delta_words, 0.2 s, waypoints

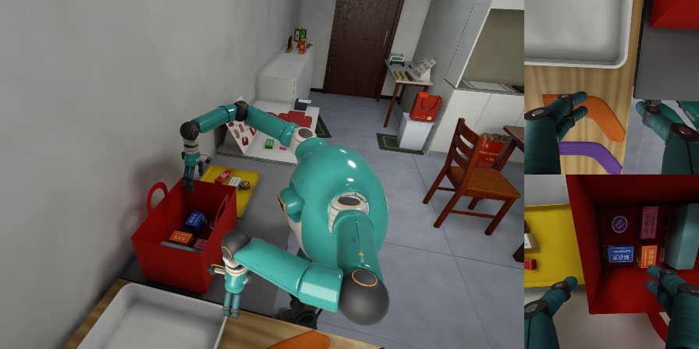R -269 707 971, -1 100 0, -24 -1 -97, 97, tips 0 -58 145, 12 56 146, -12 57 147. L -49 755 455, 0 100 0, 25 0 97, 68, tips 0 43 146, 12 -42 147, -12 -42 147. Base. Camera 986, 2 57 82, 100 -3 0

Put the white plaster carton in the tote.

R right 22 up 7 away 48 tipaway 0 open 1t500500500i500500500m500500500 L right 0 open 1t500501500i500500500 B500500500
